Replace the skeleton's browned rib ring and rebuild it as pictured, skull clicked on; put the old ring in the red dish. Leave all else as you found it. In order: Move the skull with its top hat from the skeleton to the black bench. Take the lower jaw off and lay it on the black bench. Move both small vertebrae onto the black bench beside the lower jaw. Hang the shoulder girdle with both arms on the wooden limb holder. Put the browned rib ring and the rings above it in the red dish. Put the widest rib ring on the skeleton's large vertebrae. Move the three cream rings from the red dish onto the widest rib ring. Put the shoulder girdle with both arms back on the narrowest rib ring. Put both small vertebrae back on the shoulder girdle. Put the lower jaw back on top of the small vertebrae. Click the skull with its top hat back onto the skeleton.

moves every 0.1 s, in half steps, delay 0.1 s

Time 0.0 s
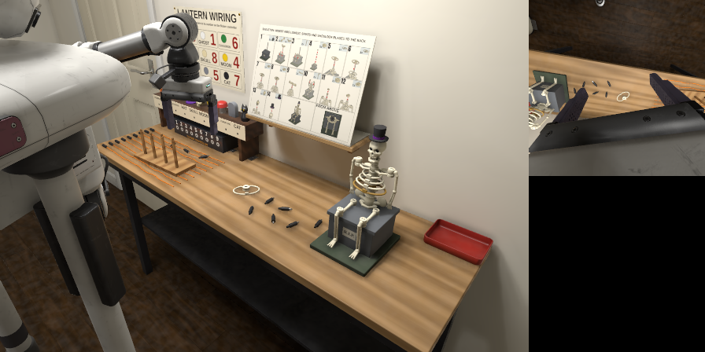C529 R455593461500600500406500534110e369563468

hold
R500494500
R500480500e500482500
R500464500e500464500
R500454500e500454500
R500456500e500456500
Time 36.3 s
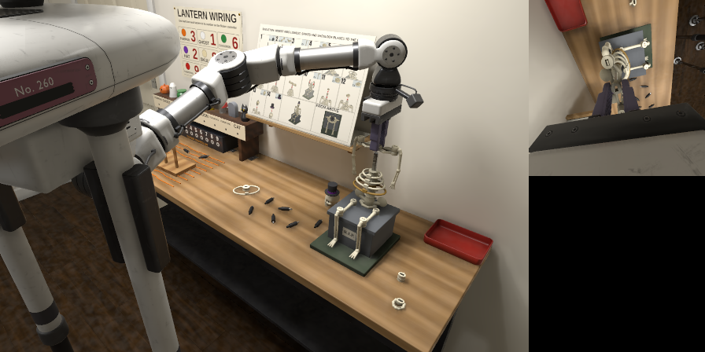C529 R570604458500600500432500427018e480559468

R476468475
R464486465502498501500e468474510
R446498464500496500500
R433504471500494500500e444494534
R426508496499490502500e441516545
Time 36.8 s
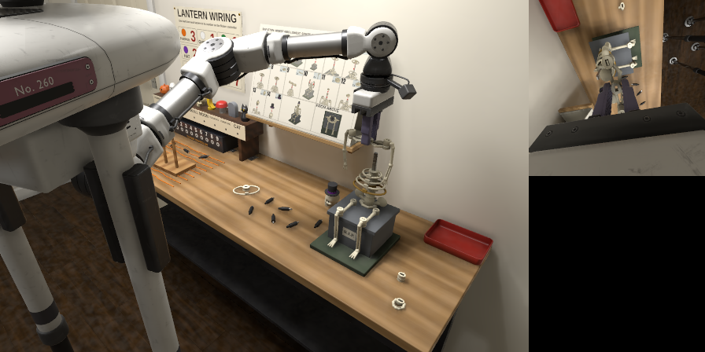C529 R560599451501600501433501426018e473552469

R426512522499488502500
R426516543499484502500
R423516554499480502500
R421518559500474500500
R421518562500472500500
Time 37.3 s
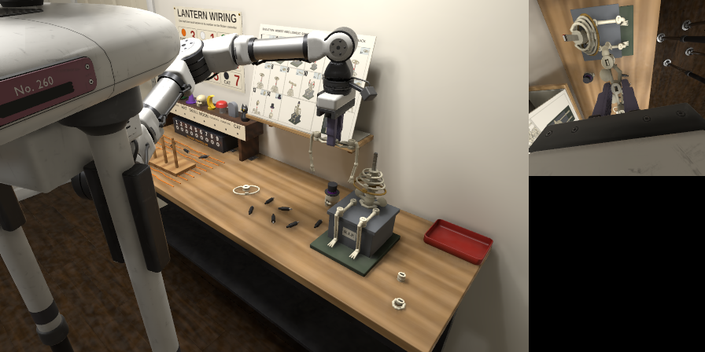C529 R540602460500600500445500417018e455554480

R420518564499470502500
R418518563499468502500
R420518561500468500500
R420518561500470500500
R421518562500470500500
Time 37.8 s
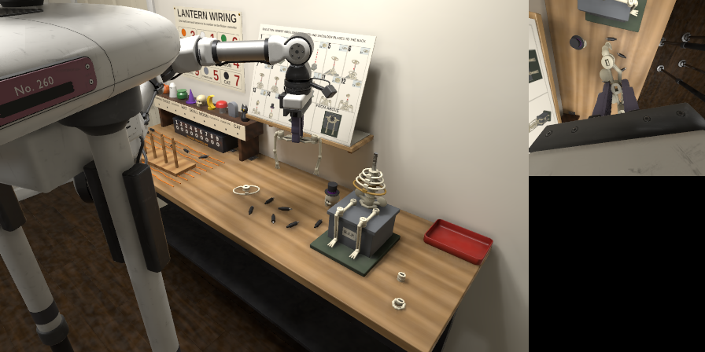C529 R519607476500600500470500405018e431555485

R421518562500470500500
R418518563500470500500
R418518563500468503500
R421518562500468503500
R421516562500470500500
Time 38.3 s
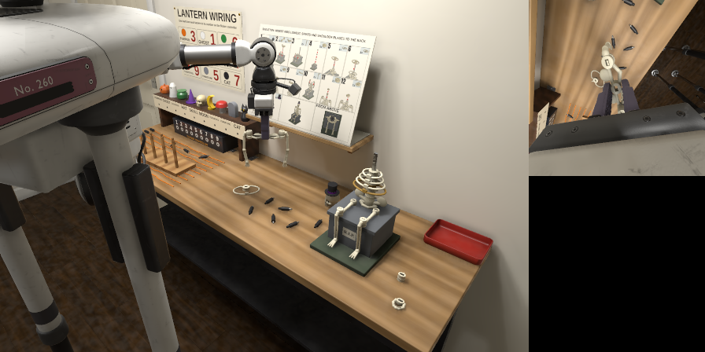C529 R498612493500600500498500400018e409557485

R420516561500470500500
R420518561500470500500
R420518561500470500500
R420518564500468500500
R420518564502468501500
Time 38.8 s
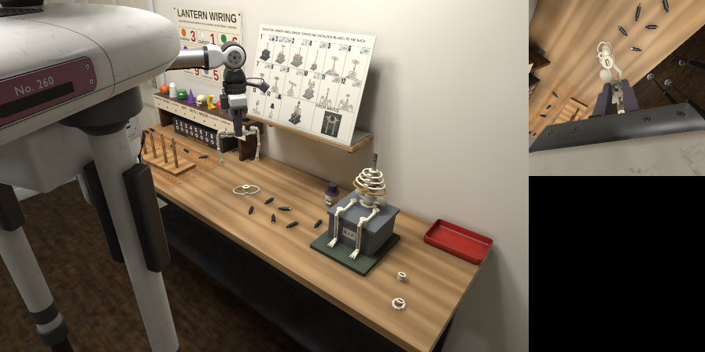C529 R477617510500600500526500403018e392560480

R420518561502470501500
R420518561500470500500
R420518561500470500500
R418518563500468500500
R421516562500468500500
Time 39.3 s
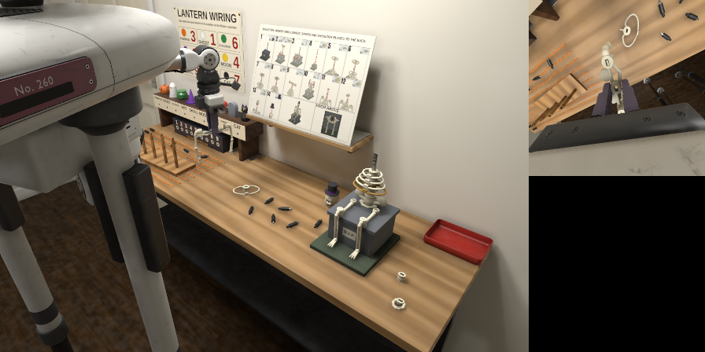C529 R456622526500600500552500415018e381563476

R421518562500470500500
R420518561502472501500
R418518563502476501500
R420516561502480501500
R422518561500484500500
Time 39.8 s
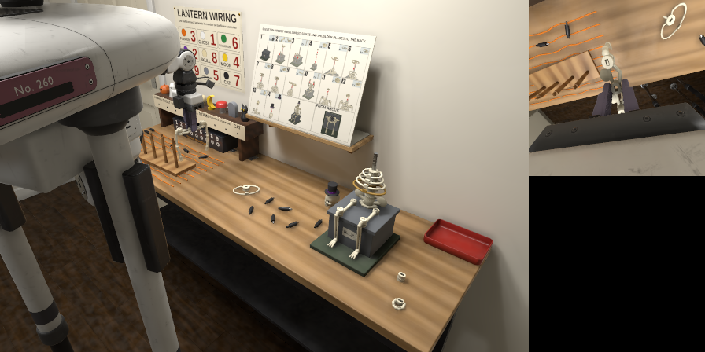C529 R432627545500600500573500432018e376567473

R424518559500486500500
R432516553
R445514543502496501500
R459524531
R471532523
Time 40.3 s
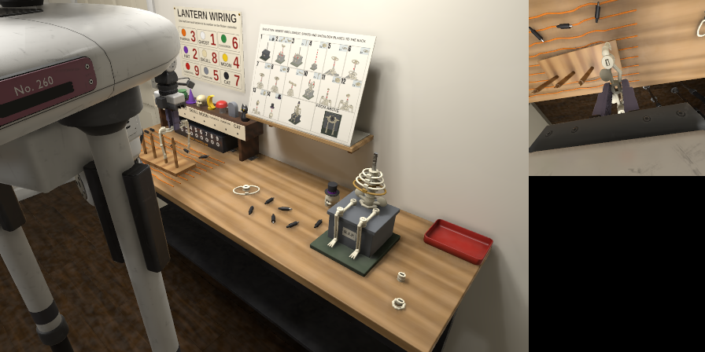C529 R417631557500600500578500437018e376571475

R484524513
hold
hold
hold
R500508500
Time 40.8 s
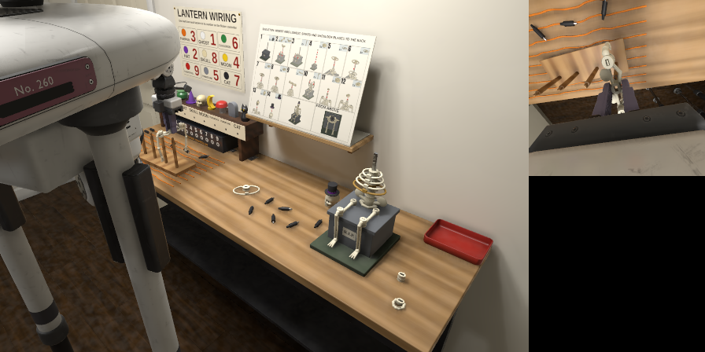C529 R414635559500600500578500437018e377574476

R500516500
R500514500
hold
R500500500
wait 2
R500506500500498500500
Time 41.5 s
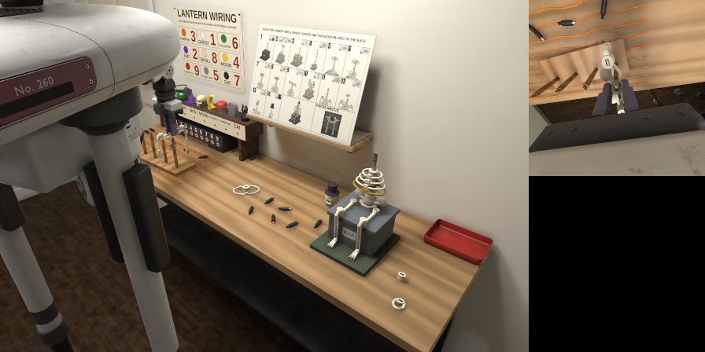C529 R414637559500600500578500437018e377575476

R502512501
R502516501
R500516500
R500514500
R499512502
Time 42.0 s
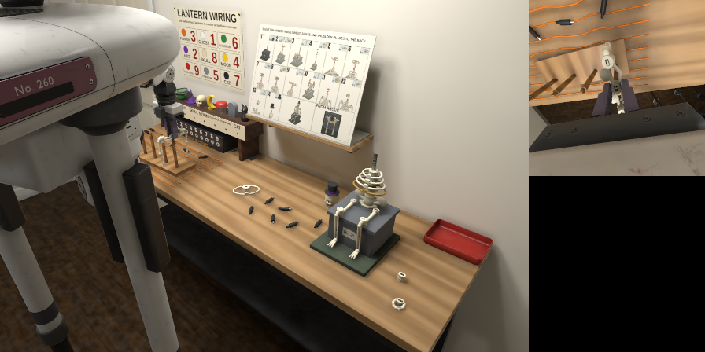C529 R414640559500600500578500438018e377577476

R500508500
hold
hold
hold
R499504502
R499510502
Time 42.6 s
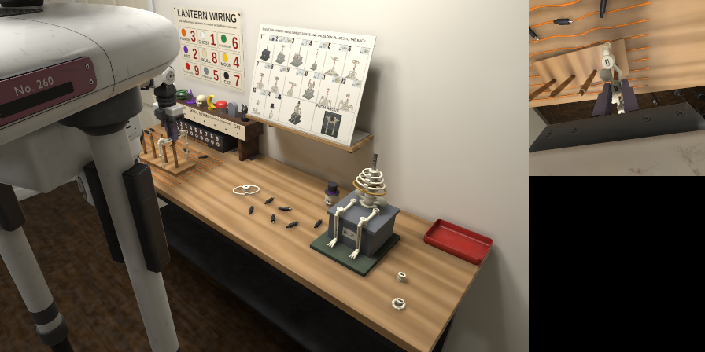C529 R414642559500600500578500438018e376577476

R500508500
hold
hold
R500504500500500500510
hold
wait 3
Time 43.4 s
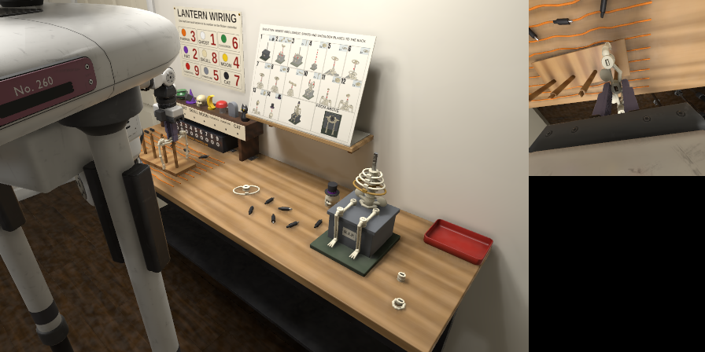C529 R414643559500600500578500438021e376578476

hold
hold
hold
R500488500
R500472500
R500450500
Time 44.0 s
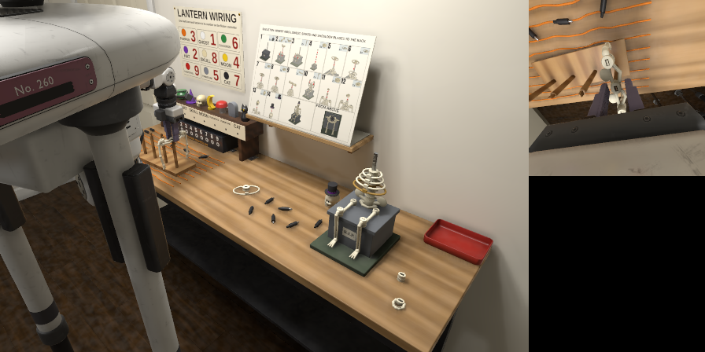C529 R414641559500600500578500438028e377577476

R500438500
R501446498
R501464498
R500482500
hold
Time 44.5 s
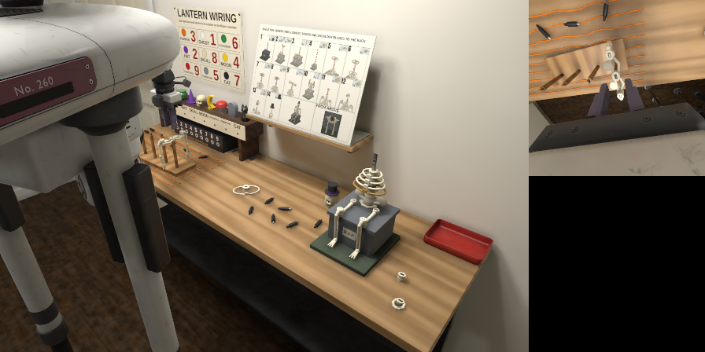C529 R414629559500600500578500438028e377572476

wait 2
B499499500
B497493500
B493485500
B490478500
B487471500
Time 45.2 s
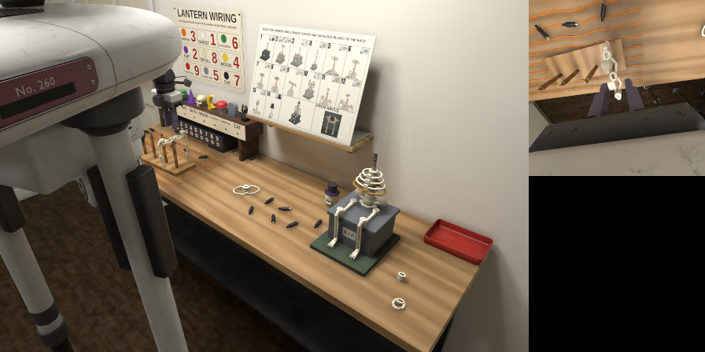C529 R416629557500600500578500438028e380571474

B485466500
B483462500
B482461499
B482460499
B482461500
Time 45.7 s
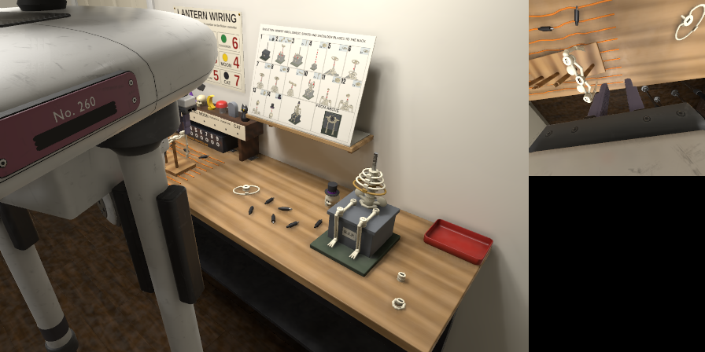C529 R431629543500600500578500438028e394571460

B484464500
B486468500
B488474500
B491481500
B495488500
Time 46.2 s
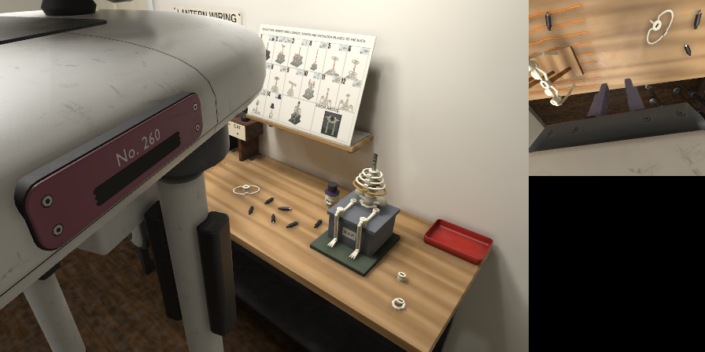C529 R445629529500600500578500438028e408571446

hold
hold
hold
hold
hold
